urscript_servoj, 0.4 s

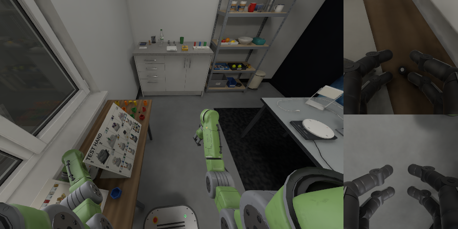R joints 7 -3 42 73 120 148 8, 501 -248 96, 0 0 -100, -25 97 0, 20, tips 18 -18 146, 18 18 147, -18 17 146, -18 -17 146. L joints 41 2 49 27 90 126 -21, 240 571 32, -71 31 -64, 42 91 -4, 22, tips 19 19 147, 18 -19 147, -18 -20 147, -18 19 147. Torso joints 713. Base. Camera 113 -7 800, 68 -7 -73, -10 -100 0
servoj([0.1196, -0.0473, 0.7339, 1.2821, 2.0904, 2.5796, 0.1465]) # right
rq_move(214) # right
set_thumb([0.018, -0.018, 0.146]) # right
set_index([0.018, 0.018, 0.147]) # right
set_middle([-0.018, 0.017, 0.146]) # right
set_ring([-0.018, -0.017, 0.146]) # right
servoj([0.7221, 0.0291, 0.8533, 0.4780, 1.5781, 2.1950, -0.3703]) # left
rq_move(210) # left
set_thumb([0.019, 0.019, 0.147]) # left
set_index([0.018, -0.019, 0.147]) # left
set_middle([-0.018, -0.020, 0.147]) # left
set_ring([-0.018, 0.019, 0.147]) # left
set_torso([0.713])
set_base([0.000, 0.000, 0.0000])

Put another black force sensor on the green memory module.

rq_move(213) # right
servoj([0.7169, 0.1804, 0.7097, 0.3661, 1.4904, 2.2275, -0.2918]) # left
set_thumb([0.019, 0.020, 0.147]) # left
set_ring([-0.018, 0.020, 0.147]) # left
set_base([0.000, 0.000, -0.0003])
